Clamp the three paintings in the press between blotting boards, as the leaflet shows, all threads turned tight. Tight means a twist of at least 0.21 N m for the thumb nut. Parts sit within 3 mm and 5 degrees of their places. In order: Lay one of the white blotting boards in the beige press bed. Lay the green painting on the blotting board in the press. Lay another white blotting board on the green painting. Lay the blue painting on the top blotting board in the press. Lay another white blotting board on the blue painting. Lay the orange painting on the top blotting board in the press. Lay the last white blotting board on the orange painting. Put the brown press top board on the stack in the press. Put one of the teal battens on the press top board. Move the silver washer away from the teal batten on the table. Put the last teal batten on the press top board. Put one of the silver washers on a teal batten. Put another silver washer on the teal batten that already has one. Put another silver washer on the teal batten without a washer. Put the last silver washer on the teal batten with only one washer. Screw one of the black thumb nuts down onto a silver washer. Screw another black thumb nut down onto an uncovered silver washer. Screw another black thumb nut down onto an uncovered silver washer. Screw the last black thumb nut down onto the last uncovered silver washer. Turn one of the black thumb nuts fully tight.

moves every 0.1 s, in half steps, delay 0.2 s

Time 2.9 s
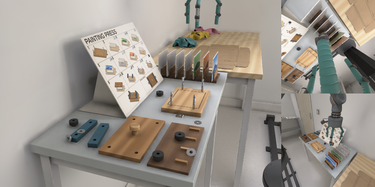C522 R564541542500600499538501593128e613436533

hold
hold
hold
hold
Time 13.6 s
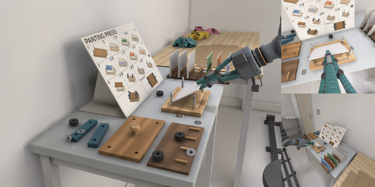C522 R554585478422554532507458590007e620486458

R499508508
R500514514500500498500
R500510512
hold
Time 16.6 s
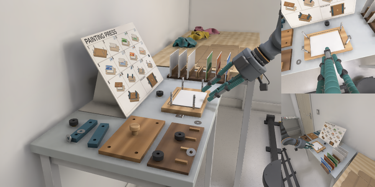C522 R562593476435571527499464593039e620483461

hold
R494500503
R481502505
R473502508
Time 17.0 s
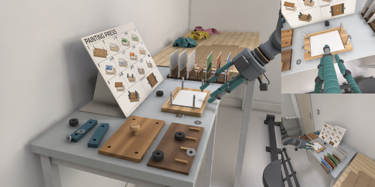C522 R561593477435571527499464593050e620483462

R473500508
R477500509
R483500510
R487500506
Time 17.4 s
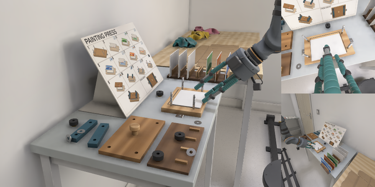C522 R556594478435571527500464593050e617484464

R494500503
hold
hold
R508482497500500500540
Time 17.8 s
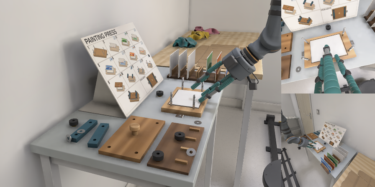C522 R554594479435571527499464593050e616484465

R515460494500500500540
R517428492500500500540
R513414496500502498540
R498444502493510489540
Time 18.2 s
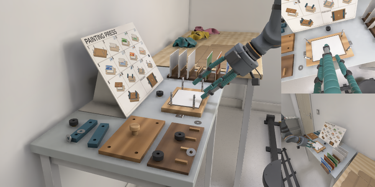C522 R557585478435571527499464593063e622477467

R483488506487516480540
R475510507483520475540
R475512505481520473538
R477510503480520473500
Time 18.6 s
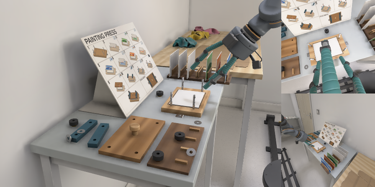C522 R555579479447580527505472596098e624470473

R477510505479520475500
R477512505480520473500
R479512505478520471500
R475514505474526466500
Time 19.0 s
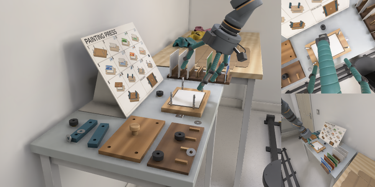C522 R549581479467592521516484597127e615473480

R471516506471530462500
R473518502471526464500
R482518501477518475500
R492514499488510486500
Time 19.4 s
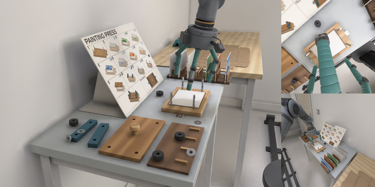C522 R543584480494600506532497595127e600486490

R498506498495504495500
hold
hold
R498526500500502500500
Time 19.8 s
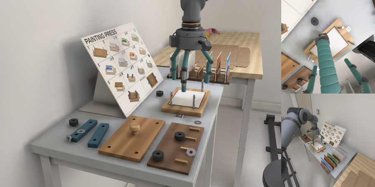C522 R542586479500600500536500593127e596492493

R497550494
R497562494
R499554496
R500542500
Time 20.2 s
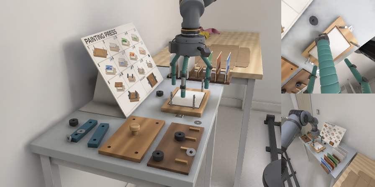C522 R541594479501600500537500593127e594497492

R500528500
R500514500
R500504500
hold
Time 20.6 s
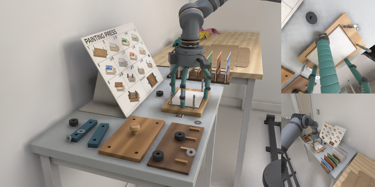C522 R541601479500600500537500593127e592500492

hold
R500502500500500500490
hold
hold
hold
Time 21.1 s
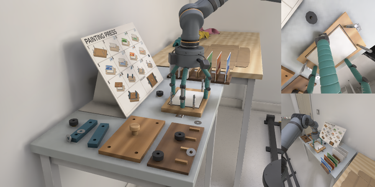C522 R542600479500600499537500593125e592500492

hold
hold
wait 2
R501494508
R502482512500502500500
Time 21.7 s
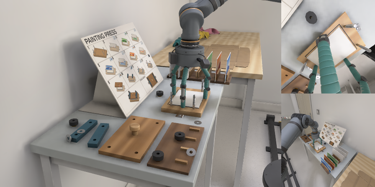C522 R542600479501600499537500593122e592500492

R503482510
hold
hold
R498500498
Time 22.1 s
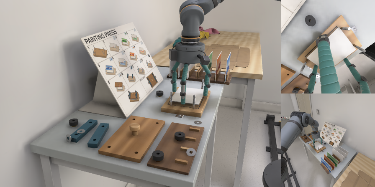C522 R542598481500600499538501593122e593497493

hold
R500500500
R498508500
R496516499
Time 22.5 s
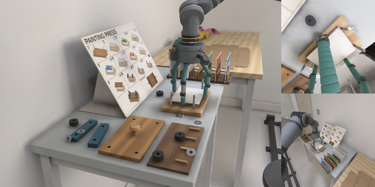C522 R542598480501600499538500593122e593497493

R496512499
hold
hold
hold
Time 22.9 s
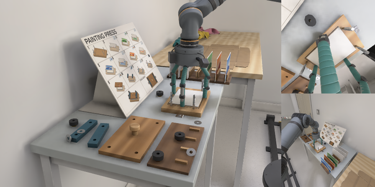C522 R542600480501600499538500593122e592499493

R500502500500500500510
hold
R500500500
hold
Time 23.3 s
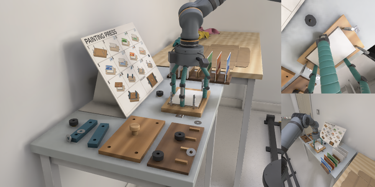C522 R542600480501600499538501593126e592499493

R500496500
R500486500
R500472500
R500454500
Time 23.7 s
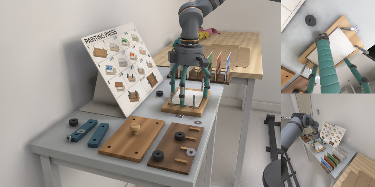C522 R541599480500600499538501593128e593498493

R500442500
R502446500
R502460500
R500478500
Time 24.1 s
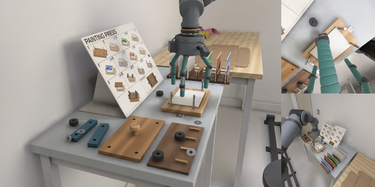C522 R542588480500600499538501593127e595492494

hold
hold
hold
R500520500
